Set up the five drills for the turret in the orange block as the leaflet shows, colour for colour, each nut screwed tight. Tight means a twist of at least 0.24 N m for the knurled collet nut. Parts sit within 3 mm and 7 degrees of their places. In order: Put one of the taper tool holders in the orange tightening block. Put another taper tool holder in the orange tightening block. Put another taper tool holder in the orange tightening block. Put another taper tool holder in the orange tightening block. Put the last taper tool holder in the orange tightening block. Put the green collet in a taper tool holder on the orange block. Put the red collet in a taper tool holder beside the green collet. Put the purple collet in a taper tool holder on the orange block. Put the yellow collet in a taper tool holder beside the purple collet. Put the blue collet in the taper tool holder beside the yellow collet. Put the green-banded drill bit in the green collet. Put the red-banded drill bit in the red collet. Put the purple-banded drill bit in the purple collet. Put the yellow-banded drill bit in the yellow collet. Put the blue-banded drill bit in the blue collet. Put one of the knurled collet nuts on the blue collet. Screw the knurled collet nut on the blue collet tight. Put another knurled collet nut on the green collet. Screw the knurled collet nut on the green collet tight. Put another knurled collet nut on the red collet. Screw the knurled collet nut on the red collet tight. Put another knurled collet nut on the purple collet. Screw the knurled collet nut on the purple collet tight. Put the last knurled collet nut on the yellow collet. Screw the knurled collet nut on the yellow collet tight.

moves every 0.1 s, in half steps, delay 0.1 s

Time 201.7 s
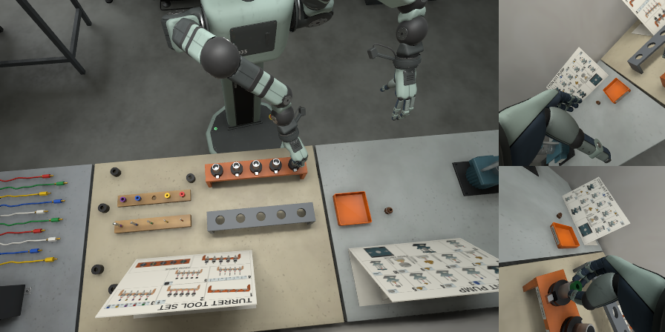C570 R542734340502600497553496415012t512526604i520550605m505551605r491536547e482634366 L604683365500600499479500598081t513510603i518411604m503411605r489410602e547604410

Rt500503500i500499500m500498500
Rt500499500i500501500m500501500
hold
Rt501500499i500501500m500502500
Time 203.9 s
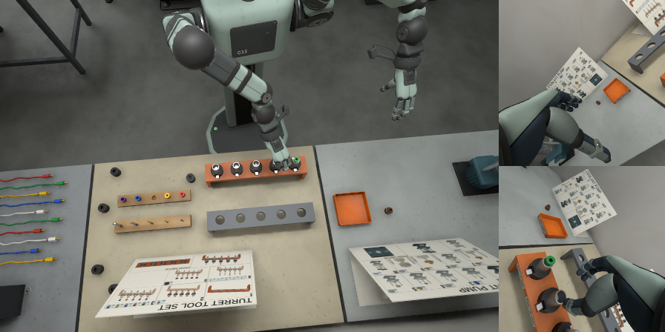C570 R522726336502600497547496412044t512511604i520567605m505568605r492534555e466625365 L604683365500600499479500598081t513510603i518411604m503411605r489410602e547604410

R371508474502516501500
R371508474502516501500
R369508473502516501500
R369508473500516500500
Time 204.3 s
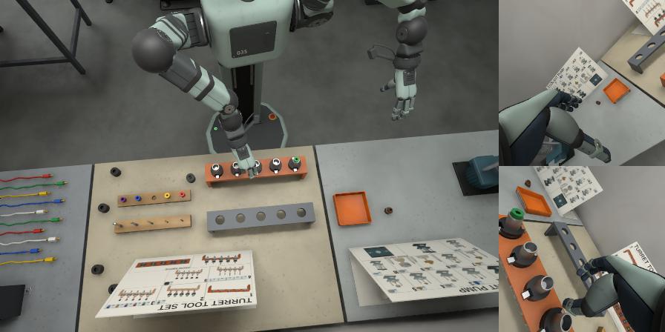C570 R495728330501600498537498407044t512511604i520567605m505568605r492534555e445624363 L604683365500600500479500598081t513510603i518411604m503411605r489410602e547604410

R371510474500516500500
R371510474502518501500
R372516473502516501500e393532531
R372524473500516503500e399542533
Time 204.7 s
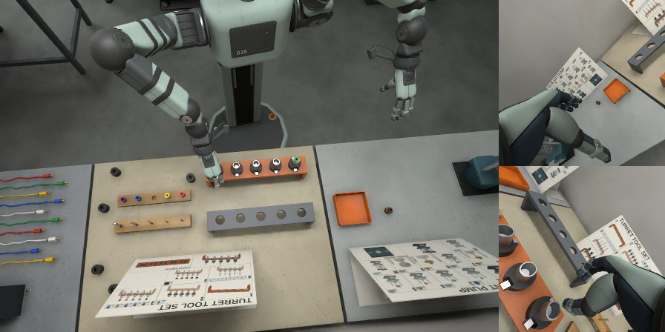C570 R468730324501600499526498403044t512511604i520567605m505568605r492534555e421627367 L603683365500600500479500598081t513510603i518411604m503411605r489410602e547604410

R378542475499514502500e414550528
R389558477500514500500e434556517
R417574483500512500500e459562498
R441584488502510501500
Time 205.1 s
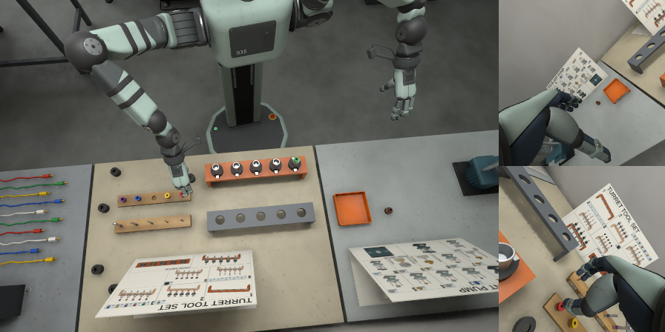C570 R442739318500600499516499401044t512511604i520567605m505568605r492534555e402637373 L603682365500600499479500598081t513510603i518411604m503411605r489410602e547604410

R467576495
R487556499
R499528502
hold
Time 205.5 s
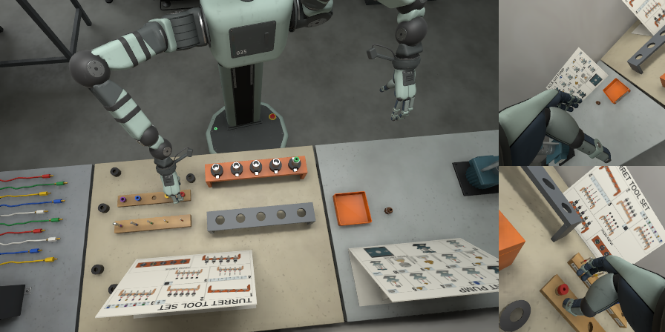C570 R433755317499600500511500401044t512511604i520567605m505567605r492534555e400648369 L603683364500600500479500598081t513510603i518411604m503411605r489410602e547604410

hold
hold
hold
hold
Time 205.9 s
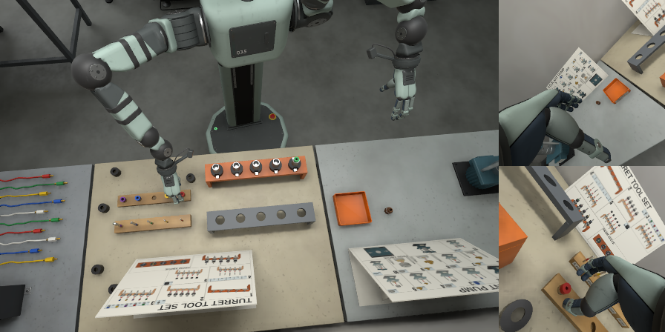C570 R433756317499600500511500401044t512511604i520567605m505567605r492534555e400649368 L603682365500600500479500598081t513510603i518411604m503411605r489410602e547604410

R503498503
hold
R503498503
hold
hold
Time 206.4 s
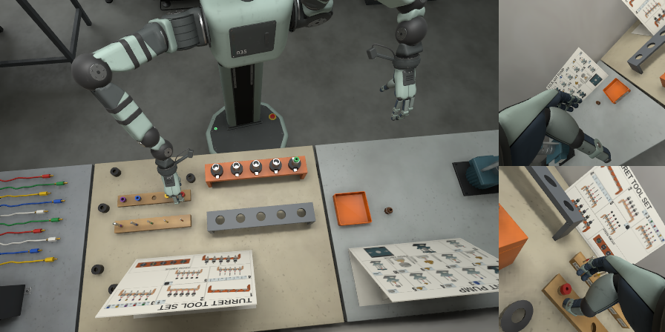C570 R434756317499600500511500401044t512511604i520567605m505567605r492534555e400649368 L603683365500600500479500598081t513510603i518411604m503411605r489410602e547604410

hold
R500510503t500503500i500497500m500497500
R500522503t500507500i500493500m500493500
R502528501t500510500i500490500m500491500
R502526501t500511500i500489500m500489500
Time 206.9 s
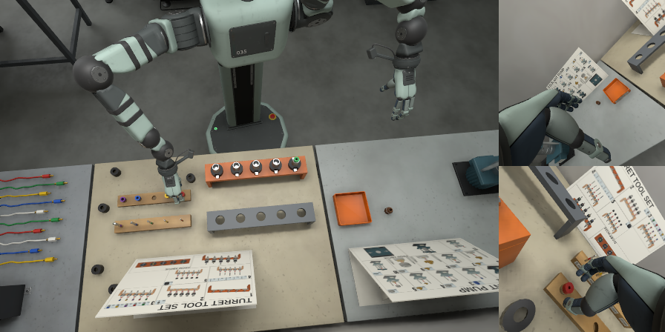C570 R434758317499600500511500401038t512514604i520564605m505564605r492534555e401650367 L603683365500600500479500598081t513510603i518411604m503411605r489410602e547604410

R502520501t500510500i500490500m500489500
R500512503t500508500i500496500m500495500
R502504501t500502500i500496500m500496500
Rt500499500i499499500m500499500
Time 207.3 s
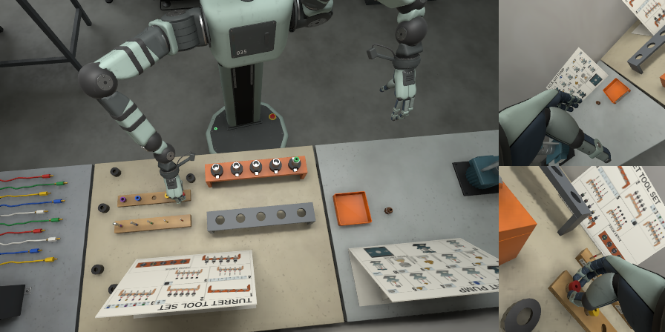C570 R434763317499600500511500401015t512525604i520553605m505553605r492534555e402653365 L603683364500600500479500598081t513510603i518411604m503411605r489410602e547604410

Rt501504498i499496499m500496498r500500499
Rt502511496i499495498m500495497r500500497
Rt502512496i499495498m500495497
R500498503i499494498m500494498
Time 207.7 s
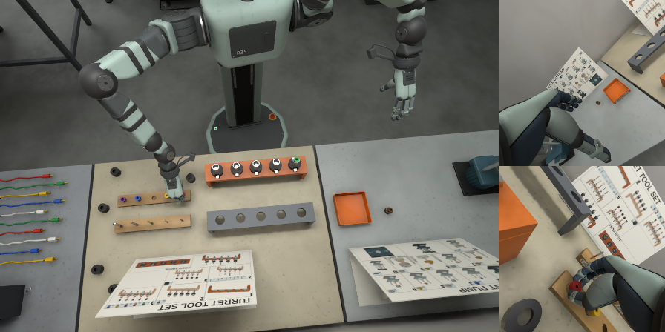C570 R434763317499600500511500401013t513526604i520552605m505551604r492534554e403654365 L603683365500600500479500598081t513510603i518411604m503411605r489410602e547604410

Rt501511497m500495499r500500498
Rr500500498
Rr500500498
R500496503
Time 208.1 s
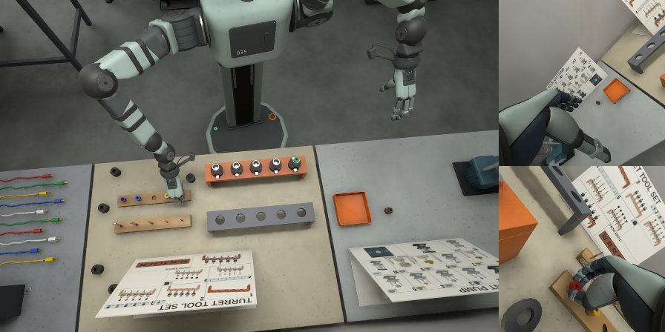C570 R434763317499600500511500401012t513527603i520552605m505551605r492534551e402654365 L603683365500600500479500598081t513510603i518411604m503411605r489410602e547604410

R502476504r500500498
R503452503
R514424505497496500500
R529406509499492502500t500510497r500501498e494440532
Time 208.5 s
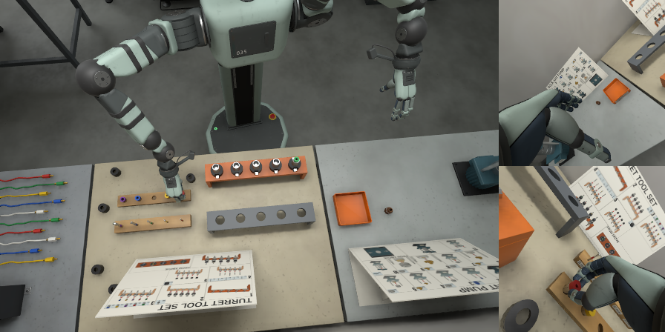C570 R434758317499600500511500401012t513527604i520552605m505551605r492534549e401650367 L603683364500600500479500598081t513510603i518411604m503411605r489410602e547604410

R558400516500490500500
R582406522500488500500
R601424527502486501500
R612442530502484501500r500501499
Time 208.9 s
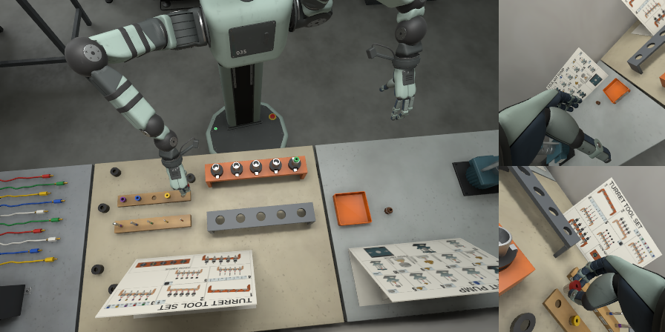C570 R445739319500600499518499402012t513527604i520552605m505551605r492535547e403637372 L603682365500600500479500598081t513510603i518411604m503411605r489410602e547604410

R620458531500484500500
R623468533500484500500
R627472534500482500500e604470472
R627474534500482500500e605476480
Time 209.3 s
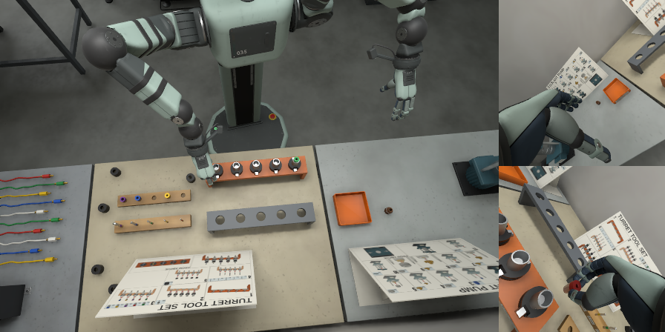C570 R469730325500600499529499404012t513527604i520552605m505551605r492536547e421626367 L603683364500600500479500598081t513510603i518411604m503411605r489410602e547604410

R625476533501484498500
R625476533500486500500
R625478533500486500500
R623482533500486500500
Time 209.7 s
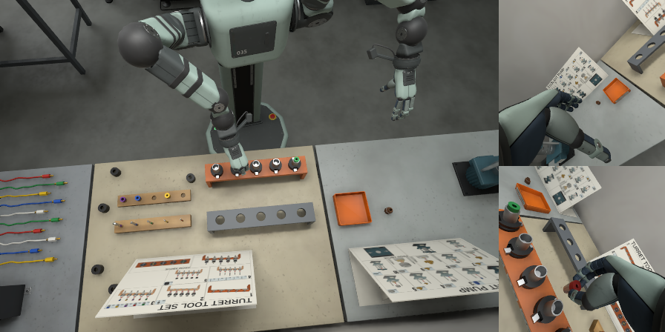C570 R496725331500600499540499408012t513527604i520552605m505551605r492536547e444621365 L603683365500600500479500598081t513510603i518411604m503411605r489410602e547604410

R610492530501490498500
R594504527500492497500
R562518517
R532528509
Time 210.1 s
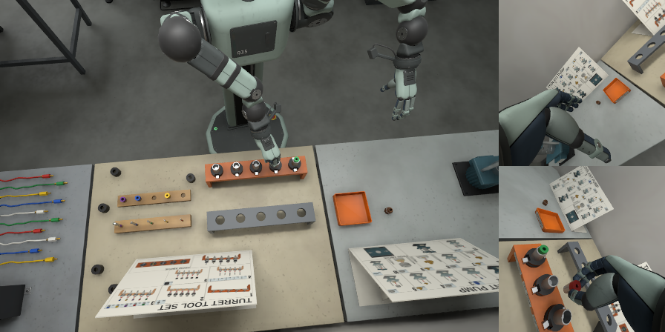C570 R520723338500600499547499412012t513527604i520552605m505551605r492536547e464621367 L604683365500600500479500598081t513510603i518411604m503411605r489410602e547604410

R507522504500500500500
R499508502
hold
hold
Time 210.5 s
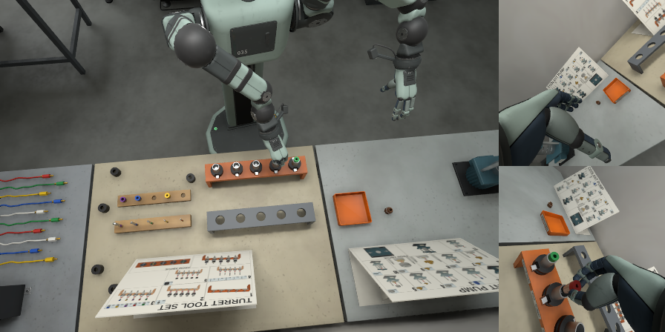C570 R524727338500600499548499412012t513527604i520552605m505551605r492536547e469625366 L604683364500600500479500598081t513510603i518411604m503411605r489410602e547604410

hold
hold
hold
R494500500
Rt500510497m500494497r500501500
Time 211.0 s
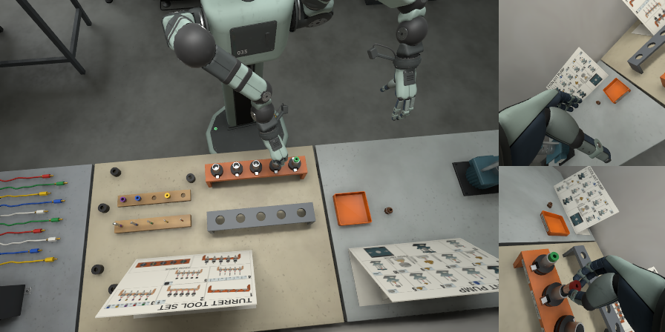C570 R524727338501600499548499412012t513527604i520552605m505551605r492536547e469625366 L604683365500600500479500598081t513510603i518411604m503411605r489410602e547604410

hold
hold
R497500503496500499500
R496504505493500499500
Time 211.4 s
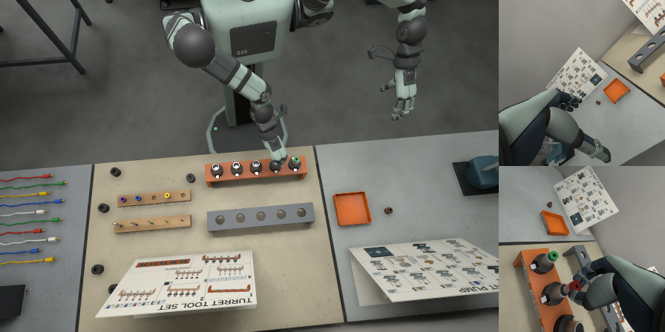C570 R524727338501600499548499412012t512526604i520552605m506551605r492536547e469625366 L604683365500600500479500598081t513510603i518411604m503411605r489410602e547604410

R496512505e507514492
R497520503
R497524500
R497524500
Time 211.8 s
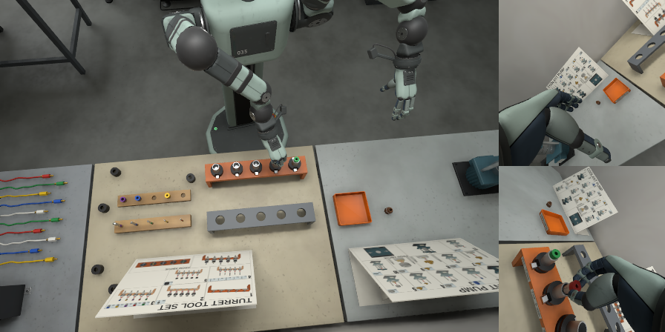C570 R523730339501600496548496412012t512526604i520551605m506551605r492536547e470627365 L604683365500600500479500598081t513510603i518411604m503411605r489410602e547604410

R499518502
R500510503
R499504502
hold
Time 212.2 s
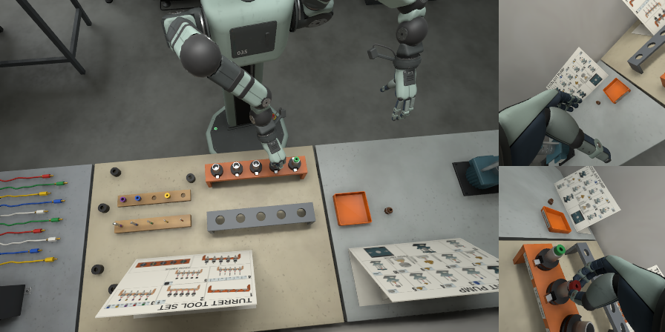C570 R523734338501600496548496412012t512526604i520551605m506551605r492536547e472630364 L604683365500600500479500598081t513510603i518411604m503411605r489410602e547604410

hold
hold
Rt500505499i500497499m500497499
Rt499500500i500499500m500499500
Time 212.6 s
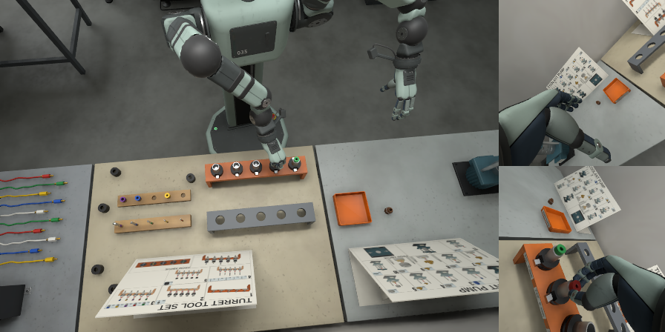C570 R523734338501600496548496412012t512526604i520551605m506551605r492536547e472630364 L604683365500600500479500598081t513510603i518411604m503411605r489410602e547604410

Rt500499500i500501500m500501500
hold
Ri500502500m500501500
Rt500499500m500502500
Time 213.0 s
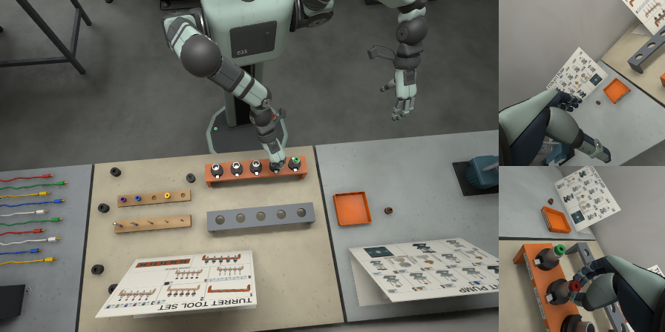C570 R523734338501600496548496412015t512524604i520553605m506552605r492536547e472630364 L604683365500600500479500598081t513510603i518411604m503411605r489410602e547604410

Rt500495500i500505500m500506500
Rt500491500i500509500m500510500r500499504
Rt501488500i500511500m500512500
Ri500510500m500510500r500499504
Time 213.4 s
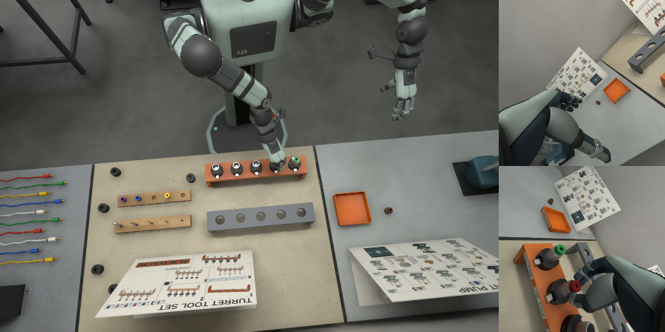C570 R523734338501600496548496412025t512520604i520558605m506558605r492536547e472630364 L604683365500600500479500598081t513510603i518411604m503411605r489410602e547604410

Rr500499504
Rr500499504
Rr500499504
hold
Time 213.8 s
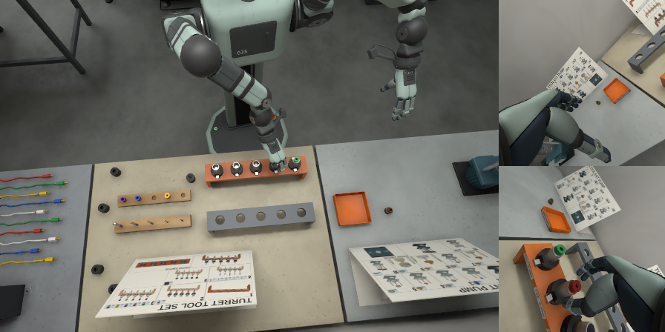C570 R523734338501600496548496412043t513512604i520567605m506567605r492535553e472630364 L604683365500600500479500598081t513510603i518411604m503411605r489410602e547604410

R497486503
R495464503
R476450497500502500500
R446452492500506500500
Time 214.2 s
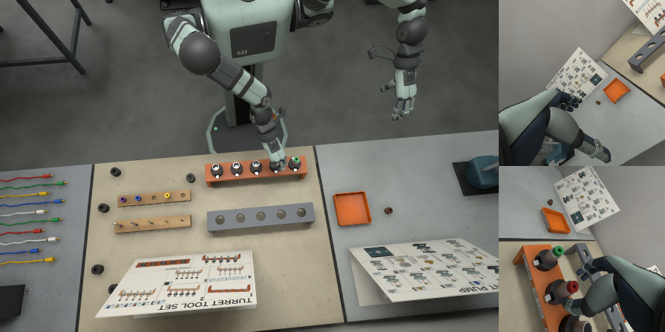C570 R523731338501600496548496412044t513511604i520568605m506568605r492534555e471627365 L604683364500600500479500598081t513510603i518411604m503411605r489410602e547604410

R411466486500508500500
R382486479500510500500
R368502477500512500500
R365512478500514500500e382510489
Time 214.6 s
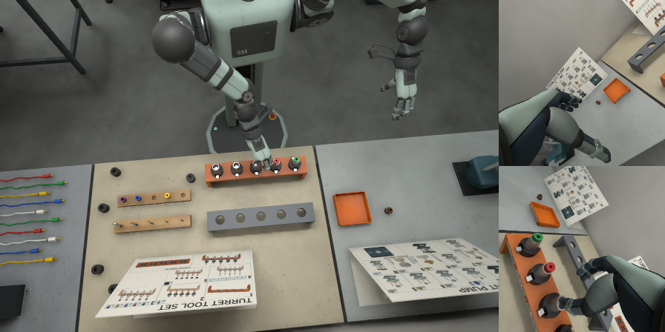C570 R507724335501600496543496410044t513511604i520568605m506568605r492534555e456621366 L604683365500600499479500598081t513510603i518411604m503411605r489410602e547604410

R368518477502516501500e379520495
R367522476502516501500
R368520477500516500500
R368520477500518500500
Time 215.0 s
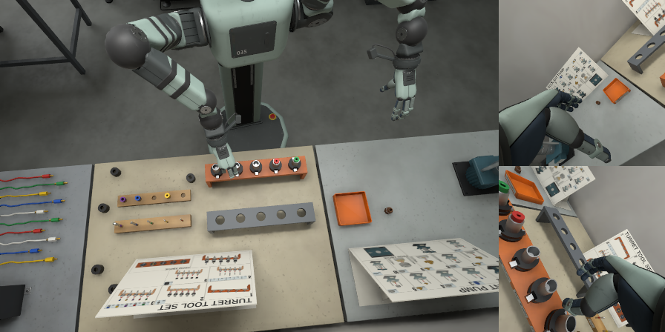C570 R479728330500600497533497406044t513511604i520568605m506568605r492534555e430624365 L603683364500600500479500598081t513510603i518411604m503411605r489410602e547604410

R368522480502518501500
R367522479502518501500
R368520477500518500500
R369520476500518500500e412546558
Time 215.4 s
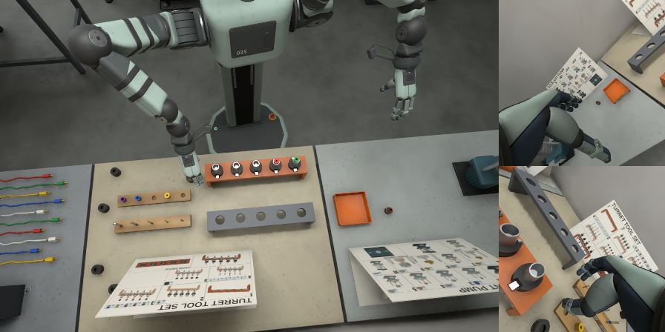C570 R451733325499600498521498402044t513511604i520568605m506568605r492534555e406631374 L603683365500600500479500598081t513510603i518411604m503411605r489410602e547604410

R372520478500518500500
R372520478500516500500
R371520477502516501500
R368522477502516501500e479516524
